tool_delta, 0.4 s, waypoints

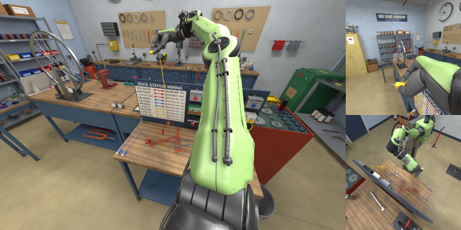R -95 73 649, -65 72 -24, -58 -26 77, 2, tips 16 35 124, 16 59 125, 7 46 62, -10 44 55. Base. Head -60 36. Camera 713, 0 58 81, 100 0 0

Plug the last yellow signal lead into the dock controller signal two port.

R518507481494499497498t503526488i504475488m500499501r500500501 B500500500
